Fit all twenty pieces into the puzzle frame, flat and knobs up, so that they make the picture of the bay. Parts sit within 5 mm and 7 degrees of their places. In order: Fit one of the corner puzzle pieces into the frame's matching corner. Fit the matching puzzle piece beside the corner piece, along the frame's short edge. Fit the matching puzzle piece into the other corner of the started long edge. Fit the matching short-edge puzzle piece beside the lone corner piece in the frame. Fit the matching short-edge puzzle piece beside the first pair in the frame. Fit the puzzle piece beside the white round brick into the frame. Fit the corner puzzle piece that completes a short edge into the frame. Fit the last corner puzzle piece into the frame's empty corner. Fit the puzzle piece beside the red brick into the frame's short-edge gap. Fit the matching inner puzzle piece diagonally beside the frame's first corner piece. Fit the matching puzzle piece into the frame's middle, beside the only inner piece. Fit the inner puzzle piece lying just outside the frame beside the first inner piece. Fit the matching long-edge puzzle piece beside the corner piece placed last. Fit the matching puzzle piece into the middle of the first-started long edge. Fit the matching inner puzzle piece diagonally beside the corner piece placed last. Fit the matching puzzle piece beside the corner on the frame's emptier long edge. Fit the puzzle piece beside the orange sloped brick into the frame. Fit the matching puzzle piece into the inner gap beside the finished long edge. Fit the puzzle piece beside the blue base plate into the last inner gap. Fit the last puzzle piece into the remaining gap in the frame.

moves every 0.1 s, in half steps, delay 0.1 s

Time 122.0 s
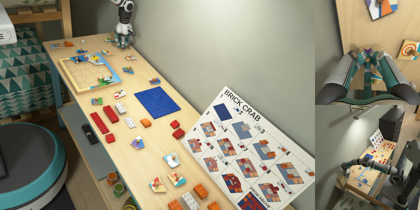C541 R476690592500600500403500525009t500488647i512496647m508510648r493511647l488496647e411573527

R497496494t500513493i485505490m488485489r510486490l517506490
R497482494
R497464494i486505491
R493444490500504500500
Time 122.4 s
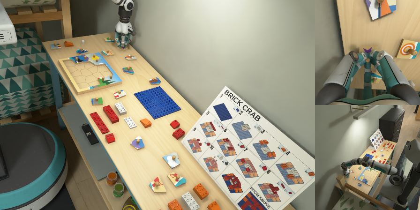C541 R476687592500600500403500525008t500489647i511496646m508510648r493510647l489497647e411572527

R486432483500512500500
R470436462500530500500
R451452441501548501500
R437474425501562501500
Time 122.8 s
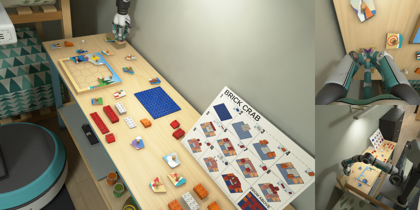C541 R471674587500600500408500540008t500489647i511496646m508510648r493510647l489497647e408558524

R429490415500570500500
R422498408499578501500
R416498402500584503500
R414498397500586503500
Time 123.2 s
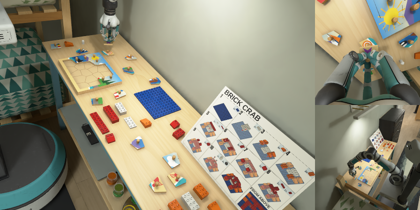C541 R455672569500600500443500582008t500489647i511496646m508510648r493510647l489497647e401538516

R414496397500586500500
R415496398500586500500
R415498398500586503500
R424498409500576503500
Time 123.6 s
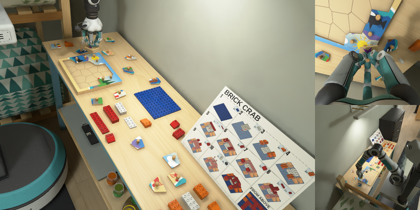C541 R436670548501600500504499600008t500489647i511496646m508510648r493510647l489497647e392524506

R437498425500564503500
R457500447500544503500
R477502469500524503500
R491502486
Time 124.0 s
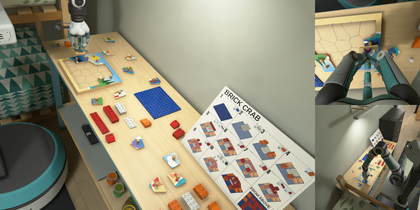C541 R424670534500600501545499589008t500489647i511496646m508510648r493510647l489497647e386517499

hold
R501500496500500500500
hold
hold
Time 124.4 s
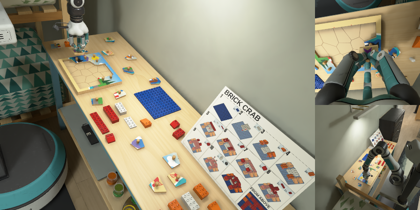C541 R424670533500600500546500589008t500489647i511496646m508510648r493510647l489497647e386517498

R500502497
hold
hold
R501502496i486505491m488485488r509485490
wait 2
R490508490
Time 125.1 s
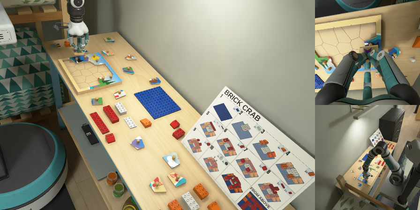C541 R424670533500600500546500589008t500489647i511496646m507510648r493510647l489496647e386517499

R479516482
R464526474
R458534468
R463538472501502501500
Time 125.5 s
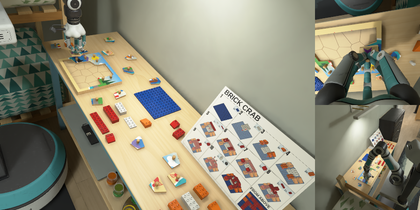C541 R418674530500600500546500589008t500489647i511496646m507510648r493510647l489496647e387518500

R473538479
R486534486
R494528492
R500522494
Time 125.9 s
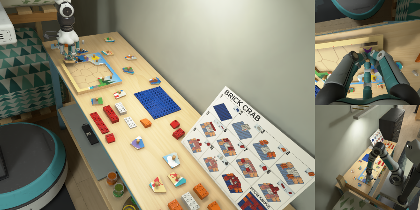C541 R413681527500600500547500588008t500489647i511496646m507510648r493510647l489496647e391522503

R501518496
R500516497
R500514497
R500512497
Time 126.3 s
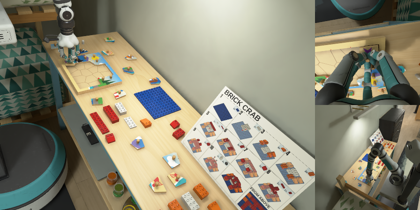C541 R413685527500600500547500588008t500489647i511496646m507510648r493510647l489496647e393523504

R500512497
R497510497
R496506499
hold
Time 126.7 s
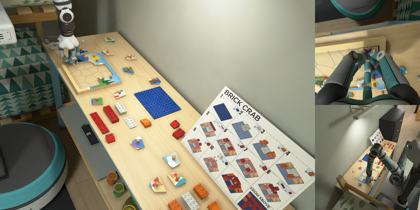C541 R413687527500600500547500588007t500489647i511496646m507510647r493510647l489496647e394525506

R497506497
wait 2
R499504496t500506497i493503496m494492495r505493496l508503496
Rt500501500i499500500m500499500r501500500l501500500
R499504496t500499500i501500500m500501500r500501500l499500500
R499504496r500500499
Rt500499499i501500499m500500499r500500499l500500499
Rm501501499r499500499l499500499
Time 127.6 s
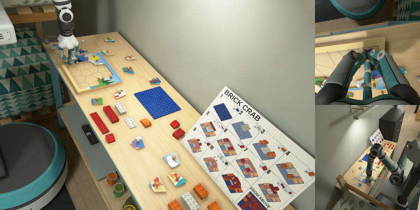C541 R412687527500600500547500588011t500487647i513496646m508511648r492511647l487496648e394525506

Rt500495499i505498499m503504499r497504499l496498499
Rt500492499i508497500m505507499r495507499l492497499
R500498497t500490500i511496501m506508500r494508500l490497500
R500490497t500490500i512496501m506508500r494509500l490497500
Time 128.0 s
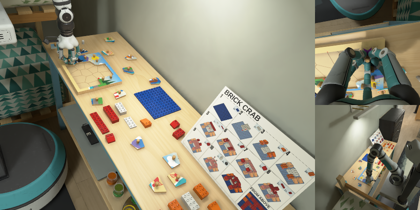C541 R412687527500600500547500588023t500481646i518494645m511516646r488516646l482494646e394525506

R501472496t500490501i512496501m506509501r494509501l490497501
R504456499501502501500t500493500i507498500m504506500l493498500
R517448508501516501500i503499500r498503500
R536450521501532501500r499501500
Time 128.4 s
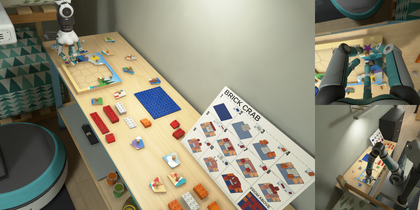C541 R413679528500600500549500587045t500470647i530490646m518524647r482525647l472491647e390521503

R563464541500554500500
R586482558500576500500
R602496571501590501500
R607502573501596501500
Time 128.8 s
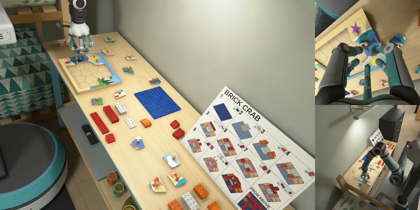C541 R428673538500600500582500557046t500469646i530490646m518525647r482525647l471490646e388519501

R607504573500596500500
R603506572501594499500
R589508564501584499500
R571508550503568500500
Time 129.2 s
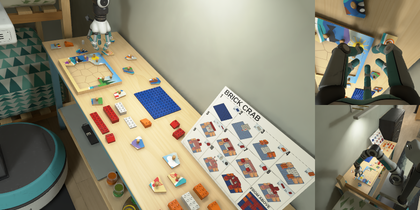C541 R453674556500600499599500483046t500469646i530490646m518525647r482525647l471490646e400533510

R546506530503542500500
R523504511501522499500
R507502501
hold
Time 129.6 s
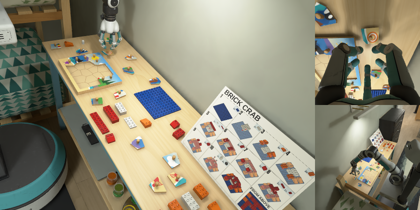C541 R460675561500600500593500463046t500469646i530490646m518525647r482525647l471490646e403537512

hold
hold
R496506507t500503500i497501500m498497500r502497500l503501500
R492512520t500505500i496501500m497496500r503496500l504501500
R488524530i496501500m497496500r503496500l504501500
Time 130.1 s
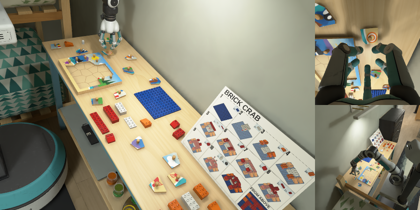C541 R459675563501600500593500463043t500471646i529491646m517524647r482524647l472491646e403539513

R485534533t500505500i496501500m497496500r503496500l504501500
R488540527t500505500i496502500m497496500r503496500l504502500
R492542517t500505500i496502500m497496500r503496500l504502500
R496540507t500505500i496502500m497496500r503496500l505502500
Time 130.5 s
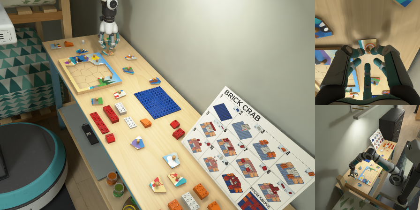C541 R457681569500600500593500463032t500476647i525492646m514520647r486520647l476492647e404543517

R499536499t500505500i496501500m497496500r503496500l505501500
R499526496t500505500i496501500m497496500r503496500l505501500
R500516497t500505500i495501500m497495500r503495500l505501500
R500508497t500505500i495501500m497495500r503495500l505502500
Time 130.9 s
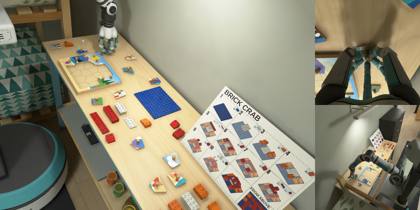C541 R456689570500600500593500463021t500483647i520494647m511515647r489515647l481494647e405548520

Rt500505500i495502500m497495500r504495500l505502500
Rt500505500i495502500m496495500r504495500l505502500
Rt500500499i495502500m496495499r501499499l506502500
R499502496i495502500m499499499l501500500
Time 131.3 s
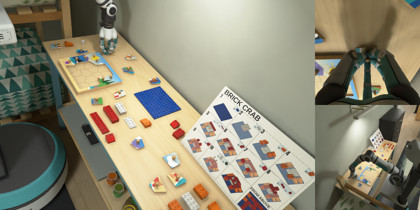C541 R456690570501600500593499463010t500487647i515495647m508510648r492511648l487496647e406549520

Rt500500499i494502499
Rt500502499i497501498m496495497r503496498l506502497
Rt500506497i492502495m492490494r507491495l512504494
Rt500508496i489503493m491487492r508489493l515505492
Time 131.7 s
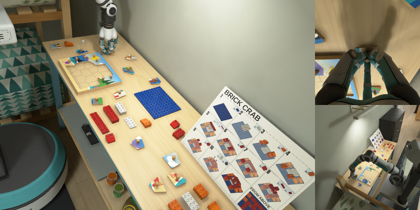C541 R456690570501600500593499463009t500487646i512496647m507509648r492510647l488496648e406549520

Rt500508496i489504493
R500500497t500508496m491489492
Ri489505493
Ri488504492r507490493l514506491
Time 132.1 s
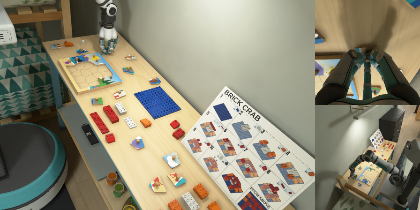C541 R456690570501600500593499463008t500487646i511496647m507509648r493510647l488496648e406549520

Rt500509495m490488491l515506491
Rr508489493
Ri488505492
R499490496i487505492r508489492l516506490
R499474496m490487490r508488492
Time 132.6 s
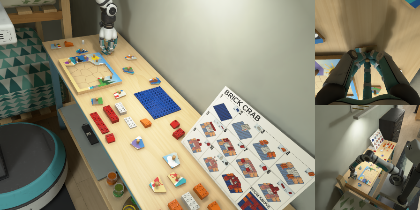C541 R456690570501600500593500463008t500488646i511496646m507509648r493509647l488496648e405548520

R500454494501498501500m489487490
R498438490501492501500t500510495i486505491r508488491l517506490
R494434477500478500500r509488491
R490444462500458500500m489486490
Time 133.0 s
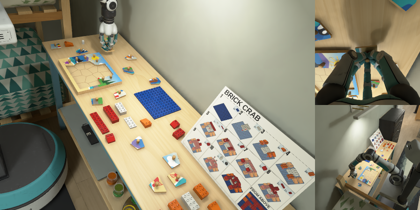C541 R456681569500600501594500465007t500488646i511496646m507509647r493509647l488496648e403542517

R485464444499436501500t500510494i485505491r509487491l517506489
R481484428499418501500m488486489
R478496420500408500500
R476500418500404500500
